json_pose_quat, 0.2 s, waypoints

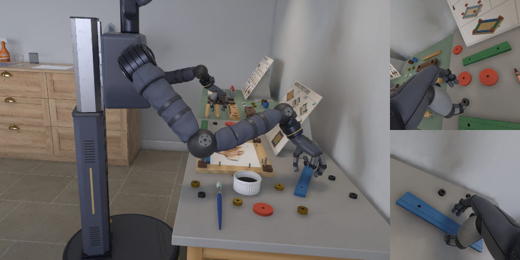R 647 -372 39, 0 0 -100, 79 -62 0, 52, tips 15 14 124, 23 81 126, 7 80 125, -10 40 66, -21 39 59. L 511 301 95, 1 0 -100, -98 -18 -1, 46, tips 15 -17 125, 24 -77 125, 6 -78 125, -10 -40 66, -22 -39 60. Base. Camera 30 -1282 501, 21 93 -31, 98 -21 4
{"right": {"position": [0.647, -0.372, 0.039], "rotation": [0.002, -0.899, -0.438, -0.001], "gripper": 0.052, "thumb": [0.015, 0.014, 0.124], "index": [0.023, 0.081, 0.126], "middle": [0.007, 0.080, 0.125], "ring": [-0.010, 0.040, 0.066], "little": [-0.021, 0.039, 0.059]}, "left": {"position": [0.511, 0.301, 0.095], "rotation": [0.001, -0.767, 0.641, -0.003], "gripper": 0.046, "thumb": [0.015, -0.017, 0.125], "index": [0.024, -0.077, 0.125], "middle": [0.006, -0.078, 0.125], "ring": [-0.010, -0.040, 0.066], "little": [-0.022, -0.039, 0.060]}, "base": [0.000, 0.000, 0.000]}

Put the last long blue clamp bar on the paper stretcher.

{"right": {"position": [0.647, -0.372, 0.017], "rotation": [-0.002, -0.898, -0.439, -0.002], "ring": [-0.009, 0.040, 0.066], "little": [-0.022, 0.039, 0.060]}, "left": {"index": [0.024, -0.076, 0.125], "little": [-0.021, -0.039, 0.059]}}
